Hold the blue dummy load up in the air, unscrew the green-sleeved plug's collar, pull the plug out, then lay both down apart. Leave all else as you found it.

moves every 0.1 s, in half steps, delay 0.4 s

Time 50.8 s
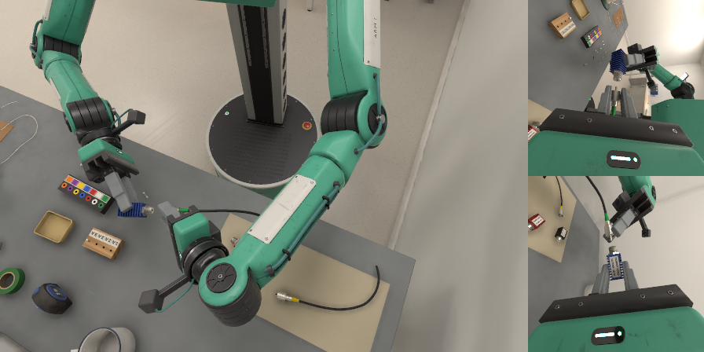C566 R432633293547514413496402481024e353649413 L448632293436540566505417555017e537626332

hold
hold
hold
hold
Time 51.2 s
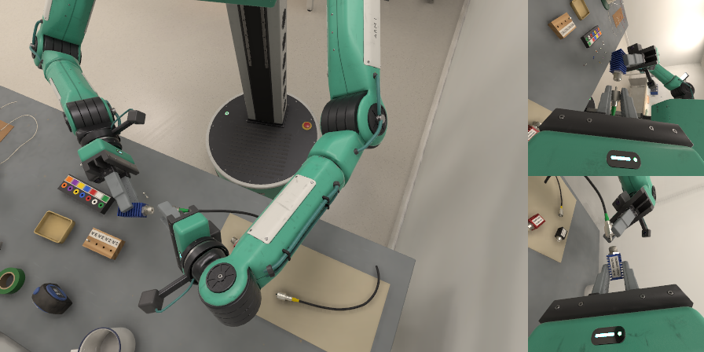C566 R432633293547514413496402481024e353649413 L448632293436540566505417555017e537626332

hold
L513498502
L522498499e515488494
R507498501502500499500 L528498496498502501500e522480490
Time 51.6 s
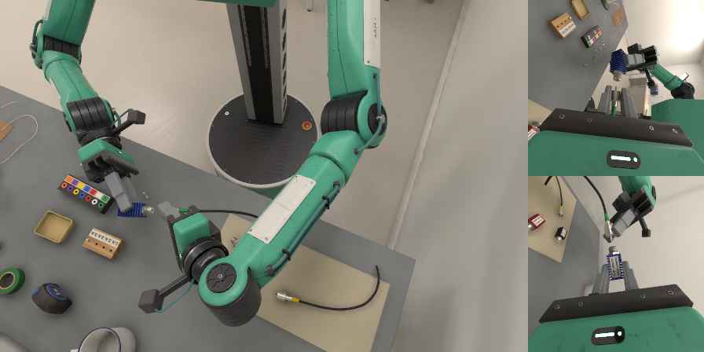C566 R432633293547514413496402481024e353649413 L448632293436540566505417555017e537626332

R514498497504500500500 L534496495497504502500e518482492
R523498492510502497500 L555498488495504503500e528486496
R533498489515504494500 L579500481491506505500e544476493
R542502488519506494500 L602504473485508506500e553472493
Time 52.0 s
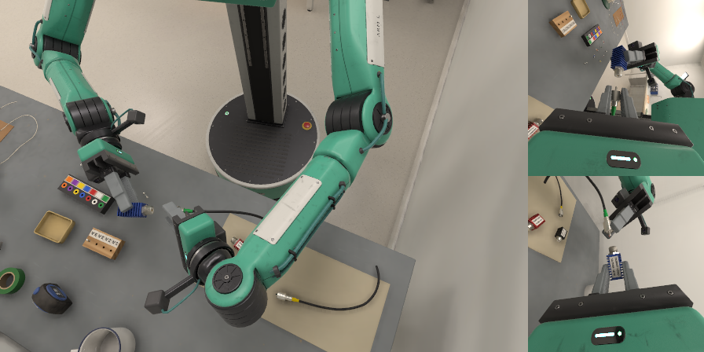C566 R432633293547514413496402481024e353649413 L451632293436540566506417555017e539625332

R544504489524506493500 L616504469483512507500e558462493
R542508490526508492500 L620508469482512508500e554464495
R540512494529508491500 L616512469480514509500e541472500
R541520500534510488500 L614520470476516511500e532478500
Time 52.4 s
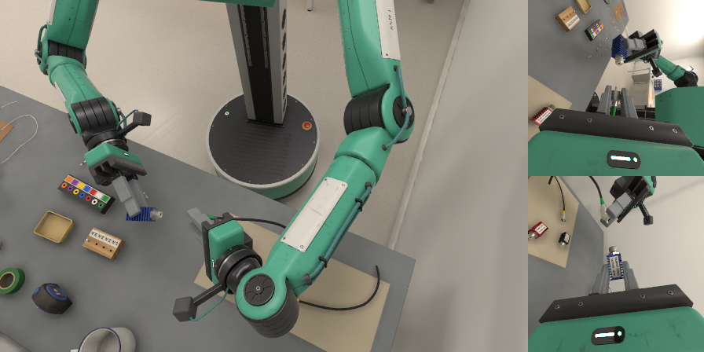C566 R437633290546520414492404473024e357650409 L464633289437541566510420560017e547621331

R538528506539510487500 L604528473472518511500e529472498
R534536515543512487500 L577538482468520513500e521480500
R527544524547512485500 L549544493467522514500e513494502
R516552532546512483500 L521554504468522513500
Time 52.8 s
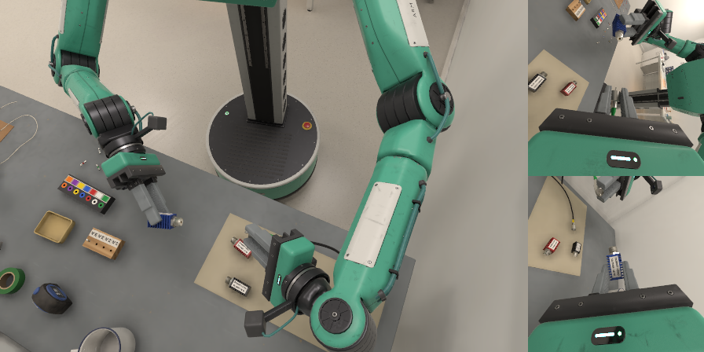C566 R446636288543535417484413454024e367653401 L489635282441547565522431569017e560615331

R506556536546512483500 L504556511467520514500
R500560541547512485500e523516508 L491562517467520514500
R495564544547512485500 L487566519467520514500
R491568546547514485500 L484570520467522514500
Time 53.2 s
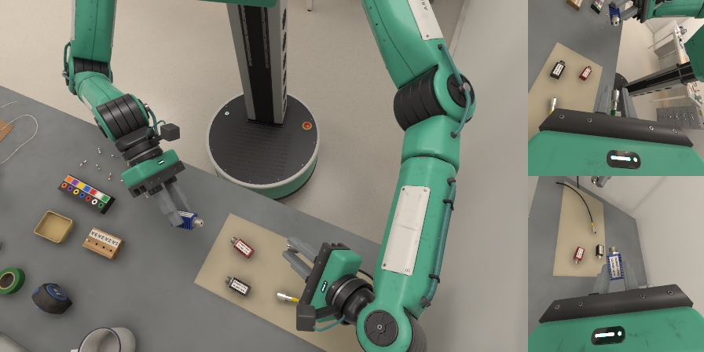C566 R454645291542556429470434431024e376654396 L505645278445555562539451578017e567612332

R488572544547514485500 L480574521467522514500
R487574542546512483500 L475576521469520515500
R486578540542510485500 L474578519471518514500
R485578534526506492500e507520528 L480578521482512508500
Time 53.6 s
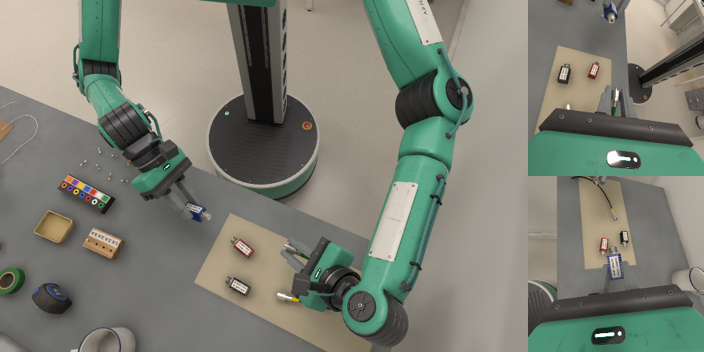C566 R454659300544573448457466416024e381658397 L503659281447564556555476580017e570618335

R486578528 L486578524
R490568519 L493568520
R495552512 L495552512
R497536506 L497536506e484508500
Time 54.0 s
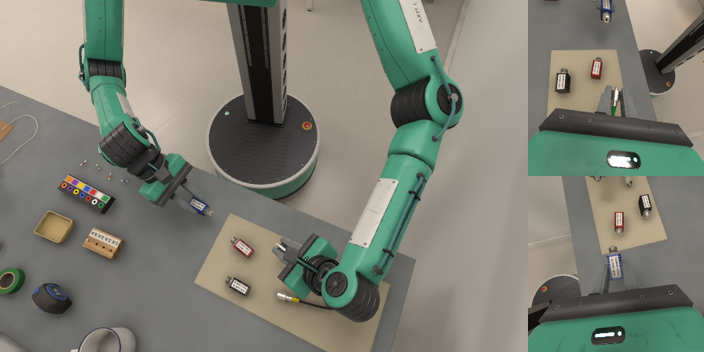C566 R451676308549582469448498415024e382661402 L498676284448570549568499574017e571626339

R497520504 L497520504e489500497
R498508501 L499512503
hold
hold
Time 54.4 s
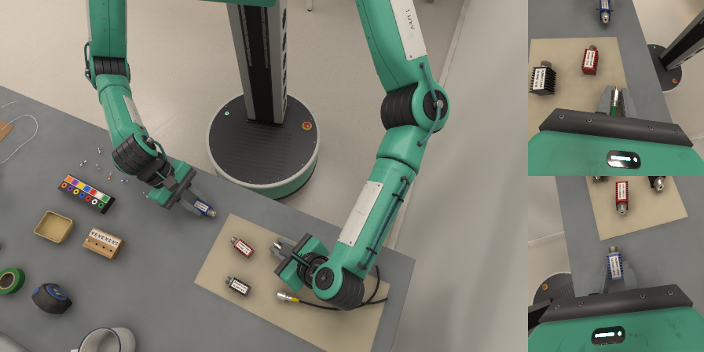C566 R450690312549582470448500415024e382665409 L497690288448570549568500573018e569632342

R498504501 L499508503
R498502501500500500516 L499502503499498498513
hold
hold
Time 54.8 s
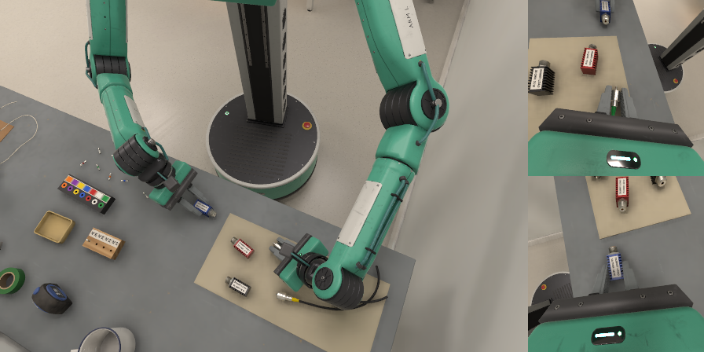C566 R450691312549582470448499415024e382665410 L497690288448570549568500573017e568632342

hold
R499494503 L499492503
R499486503 L501482502
R499472503 L500468500
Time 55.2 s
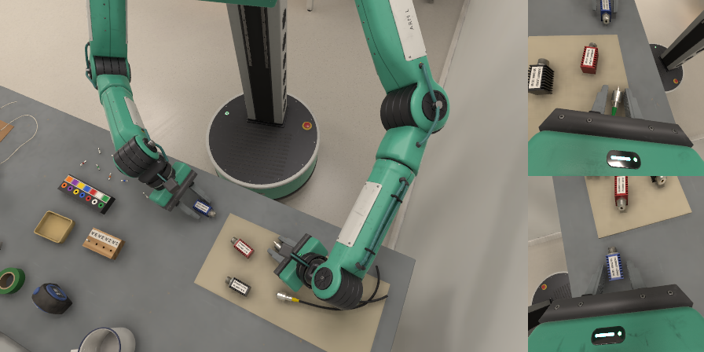C566 R449691312549582470448500415040e382666410 L496691288448570548568500573030e568632342

R499448503 L503444498
R497426504e499488478 L509422492
R495416503 L517412486
R496416505 L521412481
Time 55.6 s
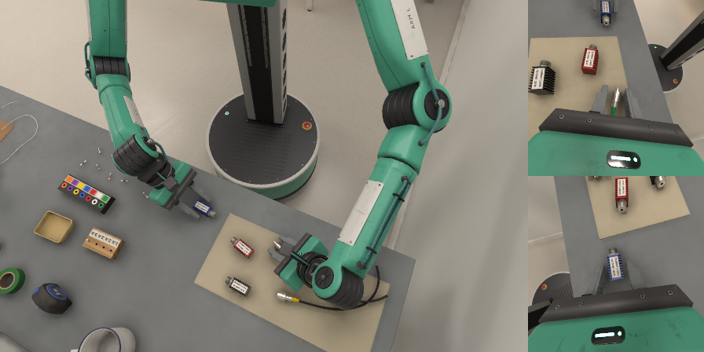C566 R450689312549582470448500415040e381665410 L497688288448571548568500573030e569632342

R492418507 L528418477
R491422508 L529424474
R492440507e499484478 L523444480
R496462505 L515466487
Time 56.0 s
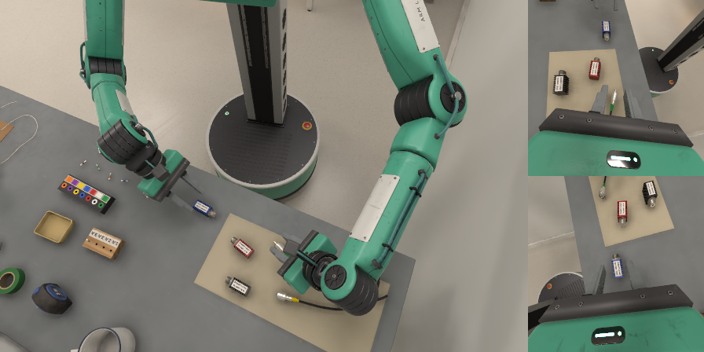C566 R449674312549582470448499415040e380663406 L499672285448571548568500574030e573626341

R499480503 L508482493
hold
hold
hold
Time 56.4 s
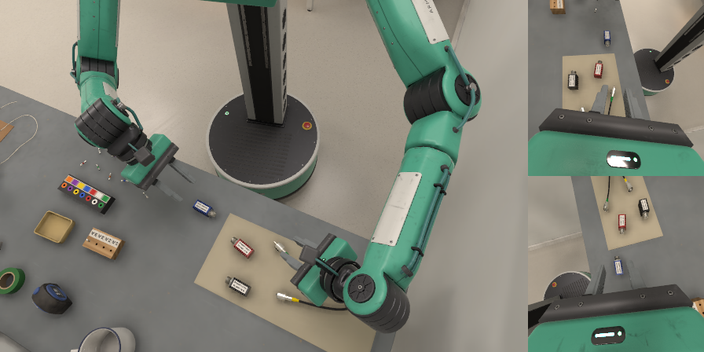C566 R447660313549582470448499415040e378659401 L505659280448571548568500574030e575620338

hold
hold
hold
L497498504
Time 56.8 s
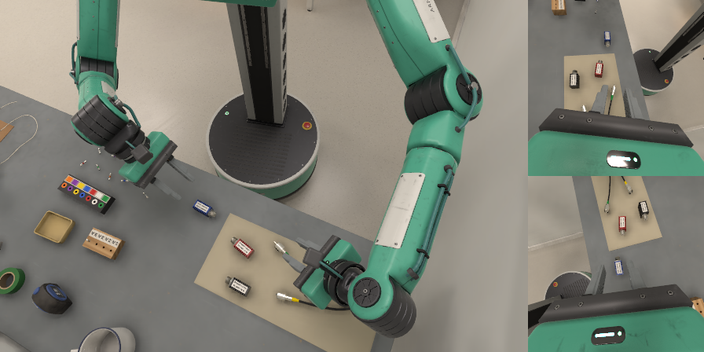C566 R447658313549582470448500415040e378658400 L506658279448571548568500573030e575618337

hold
hold
hold
hold
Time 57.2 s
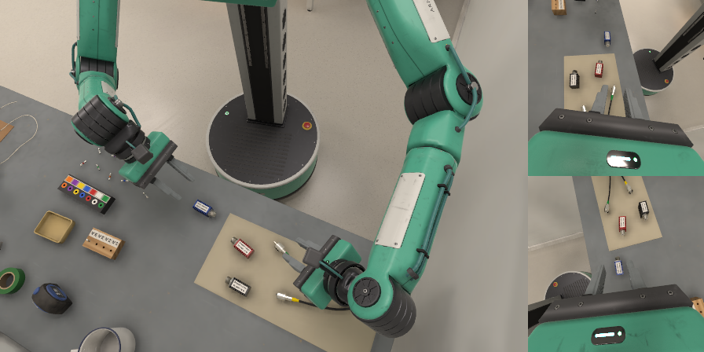C566 R448659313549582470448500415040e378658400 L506658279448571548568500573030e575618337

done
